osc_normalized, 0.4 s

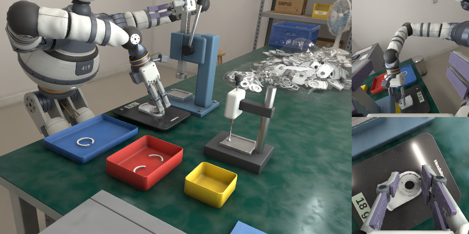R 491 -59 56, 25 35 -90, 89 -46 7, 39. L 367 103 332, -19 -98 -8, -92 20 -32, 120. Camera 1017 -837 424, -46 79 -41, 84 53 7

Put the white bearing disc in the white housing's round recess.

[0.002, 0.002, -0.022, 0.000, 0.000, 0.000, 0.36, 0.000, 0.000, 0.000, 0.000, 0.000, 0.000, -1.00]
